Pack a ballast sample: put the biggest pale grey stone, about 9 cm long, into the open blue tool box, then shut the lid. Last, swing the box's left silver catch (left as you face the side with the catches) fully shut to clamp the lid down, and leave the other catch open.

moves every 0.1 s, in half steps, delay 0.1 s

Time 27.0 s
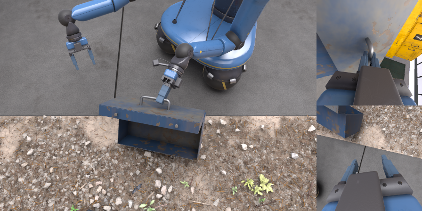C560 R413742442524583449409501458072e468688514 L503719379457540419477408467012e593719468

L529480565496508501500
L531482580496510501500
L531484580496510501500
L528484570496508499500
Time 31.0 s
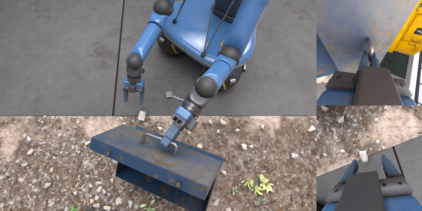C560 R472780414493592462402501521072e507707508 L507693323442541429470409472012e578703429

R545522480504514501500 L501466496
R527510487500510500500
R514502494500504500500
hold
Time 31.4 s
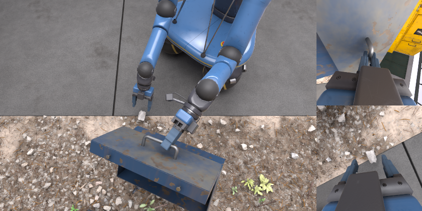C560 R481786410489593466405500530072e511705502 L508693322442541429470409472012e577702427

hold
R499494502 L501466502
hold
hold
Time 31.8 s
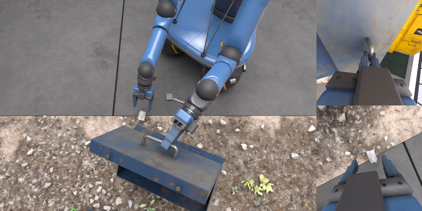C560 R481786410489594466405500530072e511704502 L507693322442541430470409472012e577702427

R500492500
R500488500
hold
hold
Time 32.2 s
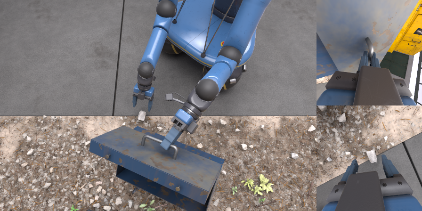C560 R481785410489594466405500530072e511705502 L507693322442541430470409472012e577702427

hold
hold
hold
R500494500
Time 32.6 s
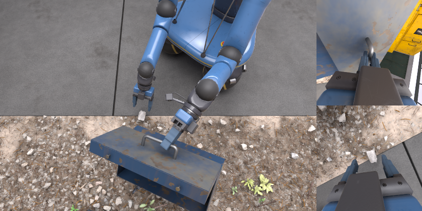C560 R481785410489594466405500530072e511705502 L507693322442541430470409472012e577701427

R500504500e499512502 L503478505e499508498
R500520500e499528502 L503494505e499526498
R499536502e500540500 L503512503e499538498
R500544500e499540498 L501520502e500542500
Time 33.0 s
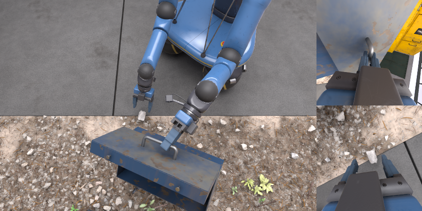C560 R481789410489594466405500530072e511707502 L507697322442541430470409472012e577704427

R500544500e499538496 L501518502e500542500
R500538500e499540498 L503512505e500540500
R500530500e499542502 L503504505e499538498
R498516499e502542507 L503492503e496532493
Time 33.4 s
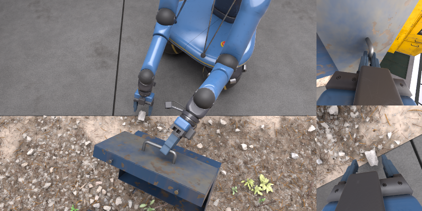C560 R481800410489594466405500530072e511716501 L507707322442541430470409472012e577714427

hold
hold
R501492498
L501466504
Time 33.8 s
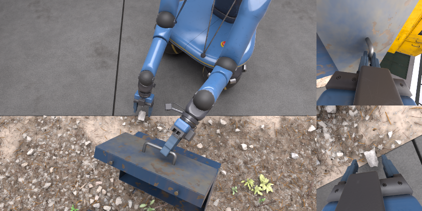C560 R481802410489594466405500530072e511721502 L507709322442541430470409472012e577718427

hold
hold
R498496501500496500500
R497502503500492500500
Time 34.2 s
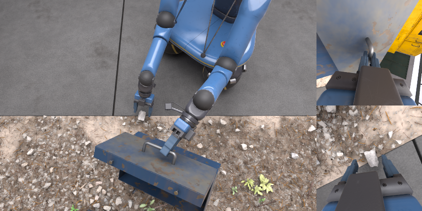C560 R481802410489594466405500530072e511721502 L507709322442541430470409472012e577718427

R496510507502488499500
R495516509504484499500
R496520505502488499500
R497524503500492500500
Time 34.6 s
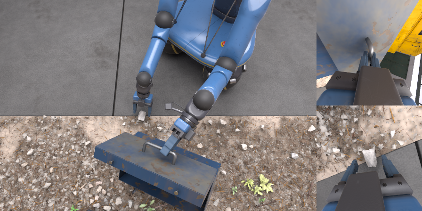C560 R480806412493595468402500521072e509720501 L507709322442541430470409472012e577718427

R498524501
R500522500
R501514498
R500506500
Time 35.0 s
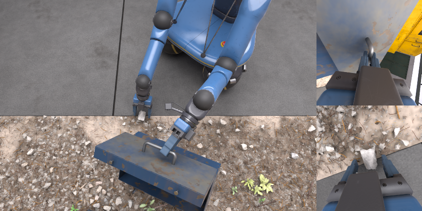C560 R480812412494595468402500518072e507716496 L507709322442541430470409472012e577718427

hold
hold
R501494498500500500460
R500494500500500500460
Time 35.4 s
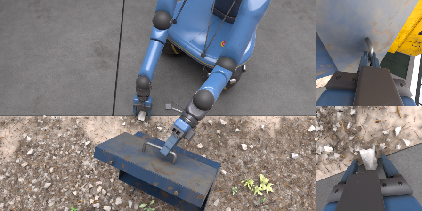C560 R480813412494595468402500518072e507715495 L507709322442541430470409472012e577718427

R499494498498500499460
R498494499
hold
R500494500499500502460
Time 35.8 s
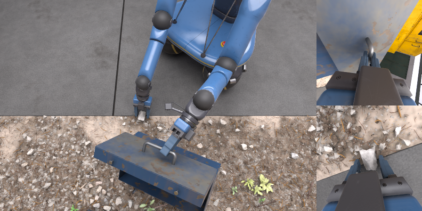C560 R480813412495595468402501518057e506714494 L507709322442541430470409472012e577718427

R501494498499500502460
R501494498500500500490
R501492498498500499490
R500488500498500499490
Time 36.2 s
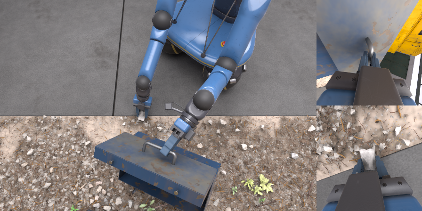C560 R480813412494595469402500518038e506714494 L507709322442541430470409472012e577718427

R500482500
R499472498
R500464500
R498460499
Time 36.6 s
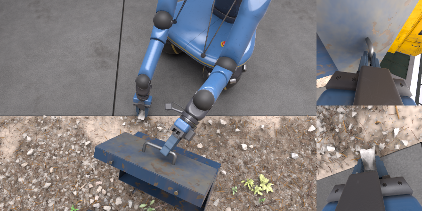C560 R480810412495595469402500518038e507717497 L507709322442541430470409472012e577718427

R500462500
R501468498
R501478498
hold
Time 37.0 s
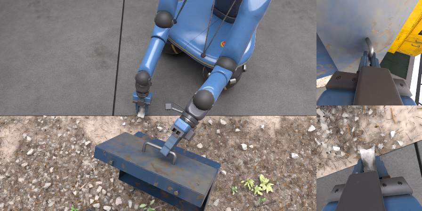C560 R480804412495595468402500518038e509720501 L507709322442541430470409472012e577718427

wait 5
R501492498
hold
hold
hold
R498488499 L501462502
R498476499e500482500 L501450502e499480498
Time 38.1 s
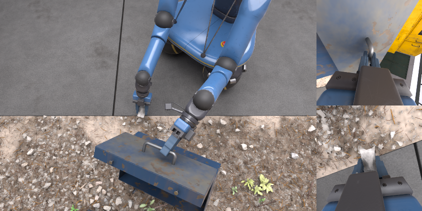C560 R480803412495595469402500518038e509720501 L507709322442541430470409472012e577718427

R500460500e500464500 L503432503e499462498
R501444498e502458501 L503416503e499454498
R500440500e503462505 L503412503e497454495
R500446500e501462502 L501418502e497456495
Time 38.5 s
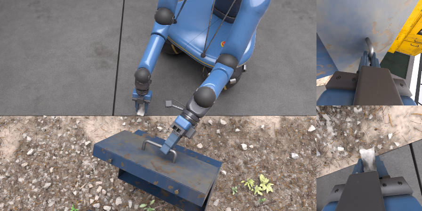C560 R480796412495595468402500518038e509714502 L507702322442541430470409472012e577712427

R500454500e502460501 L501426504e499458498
R500460500e501458498 L503436505493500504500e500460500
R500474500e499462496 L503450505e501468502
hold
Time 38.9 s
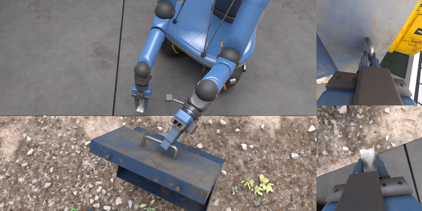C560 R480788412495595468402500518038e509706502 L507694322442541430470409472012e577703427

hold
hold
hold
R500490500
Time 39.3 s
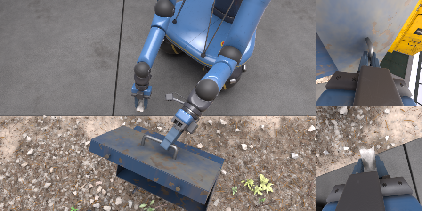C560 R480787412495595468402500518038e509703501 L507693322442541430470409472012e577701427

R501490511499500502500
R504486524499498502500
R506480543501496502500
R507474562503494505500
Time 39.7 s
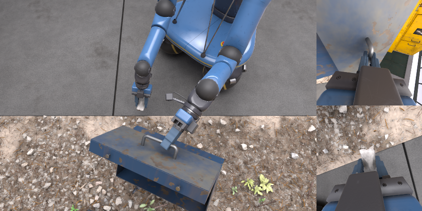C560 R480786414494595469402500518038e510706504 L507692322441540430471409472012e577701427

R507472577503494505500 L499466510493502502500
R509470584505494505500 L496468520493506502500
R511470586505492505500 L491472533493510502500
R511470586505492505500 L487474546495514503500
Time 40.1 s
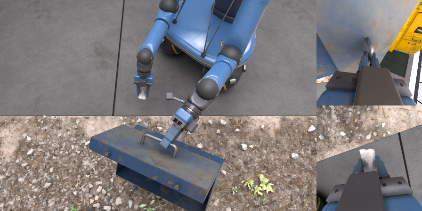C560 R482781430492595471401496513038e515714521 L507692323440540431469409473012e578702428

R511470586505494505500 L481478561495520503500
R510470588505494505500 L476480570495524505500
R510470588505492505500 L476484576495526505500
R510470588505492505500 L476484578495526503500
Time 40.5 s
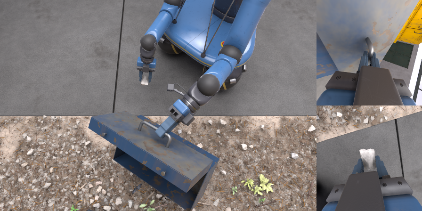C560 R484776447490596474401492508038e522719538 L503694333431540440466409477012e579705432

R511470586504492507500 L476482578493526502500
R511472586505492505500 L475482580493526502500
R509474579505494505500 L475486580495528503500
R508476569503496505500 L475488580495528505500
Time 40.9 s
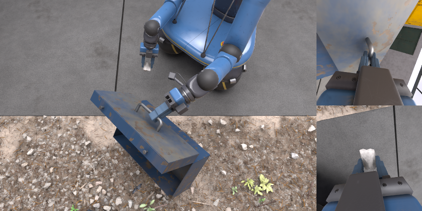C560 R487769468487597477401487501038e529720554 L496696352419540458462409486012e581708438

R507482550503496503500 L478486579496526505500
R504488530 L478486577497526503500
R502492515 L478486579495528503500
R500496506499500502500 L480488579495528505500
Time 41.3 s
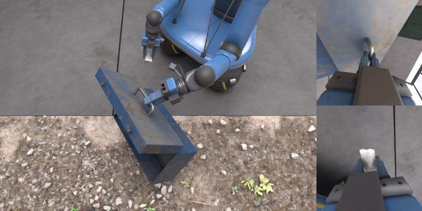C560 R488766480486597479401485498038e533719562 L490699369411540478460409495012e582711442

L480490579496526505500
L478490579497526503500
L480490579497528503500
L480490578497528503500
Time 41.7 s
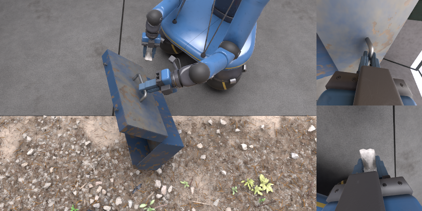C560 R488766480485597479401485498038e534719563 L484702386408540498460409504012e582712445

L485494568497524503500
L488496557496518505500
L492502541496512505500
L494506527497510503500
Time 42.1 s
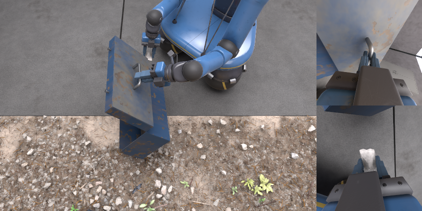C560 R488766480485597479401485498038e534719563 L480705401410540516461409512012e581712448

L501510513
L503512503499500504500
L504510493
L505508489501500504500
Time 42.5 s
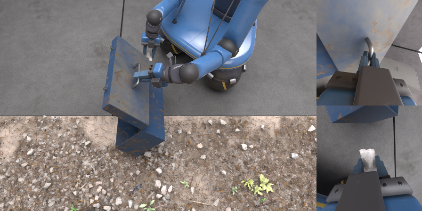C560 R488766480485597479401485498038e533719563 L478711405410540520462408513012e582713450

L505504483505500504500
L504504478507500504500
L504502472509498505500
L504500470509498505500
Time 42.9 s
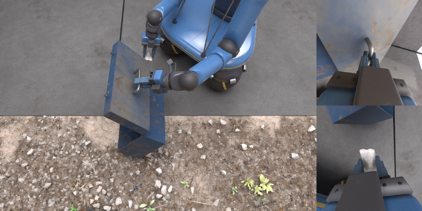C560 R488766480485597479401485498038e533719563 L479717401411539522462408510012e581713448

L507498469509498505500
L510498474508500502500
L519498478508500502500
L530498483507498504500
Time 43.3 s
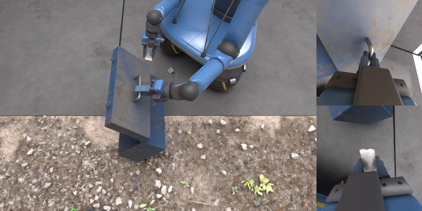C560 R488766480485597479401485498038e534719563 L479722395411538524462408504012e580711444

L540500491505498504500
L548500499
L553502503501500502500
L555504505
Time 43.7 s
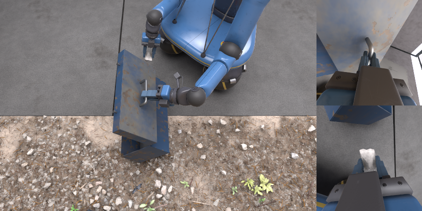C560 R488766480485597479401485498038e534719563 L487725392410537525462408500012e584712444

L555508505
L555510505
L553514505
L550516506
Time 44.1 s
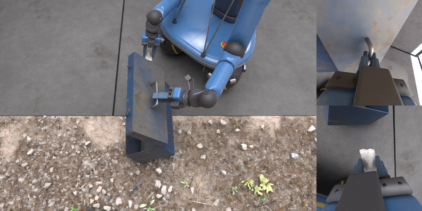C560 R488766480485597479401485498038e534719563 L499730392410537524462408500012e590714448

L550520506
L548522505
L548526505
L546526505
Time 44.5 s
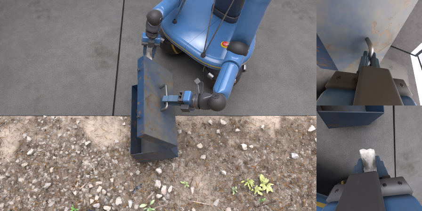C560 R488766480485597479401485498038e534719563 L510736392410537525462407500012e594716452

L547526503
L548524501502500501500
L550524500
L551520498
